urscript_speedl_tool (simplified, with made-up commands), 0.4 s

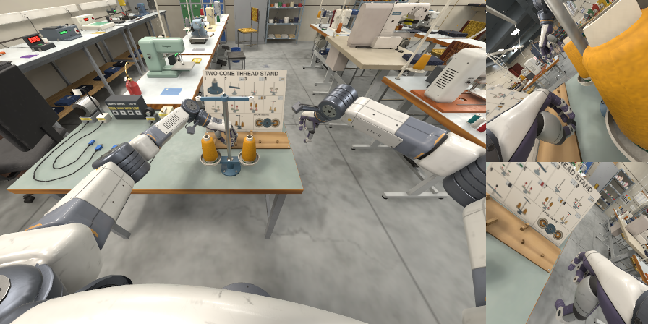R 245 417 523, 0 100 0, 0 0 100, 41, tips 15 8 117, 15 86 118, 6 44 74, -9 41 66, -22 39 59. L -60 501 569, 30 95 0, -95 30 0, 8, tips 15 -34 124, 24 -56 126, 6 -57 125, -10 -40 60, -21 -39 55. Camera 558, 0 74 67, 100 0 0

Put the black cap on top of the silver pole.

right: speedl(in_tool([0.000, 0.000, 0.000, 0.00, 0.00, 0.00]), a=5)
right: rq_move(144)
right: set_thumb([0.000, 0.000, 0.000])
right: set_index([0.000, 0.000, 0.000])
right: set_middle([0.000, 0.000, 0.000])
right: set_ring([0.000, 0.000, 0.000])
right: set_little([0.000, 0.000, 0.000])
left: speedl(in_tool([0.024, -0.066, -0.203, 0.00, 0.00, 0.00]), a=5)
left: rq_move(255)
left: set_thumb([0.000, 0.000, 0.000])
left: set_index([0.000, 0.000, 0.000])
left: set_middle([0.000, 0.000, 0.000])
left: set_ring([0.000, -0.002, -0.004])
left: set_little([-0.001, -0.003, -0.006])
